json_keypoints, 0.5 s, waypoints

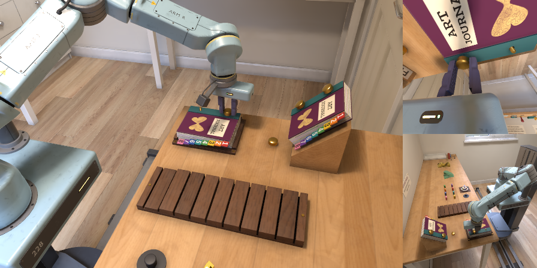R 470 426 57, 0 1 -100, -99 11 0, 23. Base. Camera 653 -278 611, -26 70 -66, 95 29 -6
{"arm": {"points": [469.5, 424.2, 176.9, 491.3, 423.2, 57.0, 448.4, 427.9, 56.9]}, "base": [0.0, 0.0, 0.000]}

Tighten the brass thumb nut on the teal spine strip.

{"arm": {"points": [472.6, 430.6, 175.9, 479.5, 425.2, 55.8, 464.4, 438.3, 56.0]}, "base": [-0.1, -0.1, 0.000]}
